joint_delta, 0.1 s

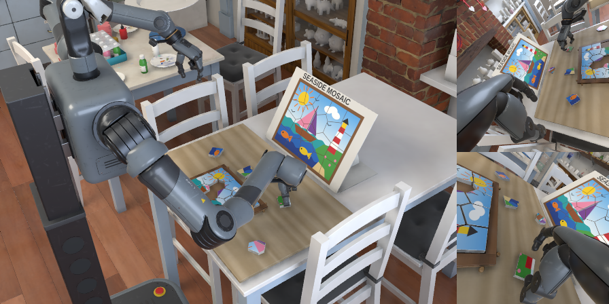R joints 20 40 -36 95 62 -53 -29, 557 -151 771, 1 2 -100, 52 86 2, 30, tips 17 15 108, 27 78 109, 6 43 75, -13 40 67. L joints 81 114 -91 125 119 -39 -30, 475 352 1018, -1 0 -100, -71 70 0, 30, tips 16 -15 124, 26 -78 125, 6 -44 75, -13 -40 66. Torso joints 680. Base. Camera -150 -1223 1903, 35 73 -59, 88 -47 -6

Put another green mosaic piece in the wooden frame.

R500499499498500502499501t500499501i500501501m500500500r500500500 Lt500500500i500500500m500500500r500500500 B500500500
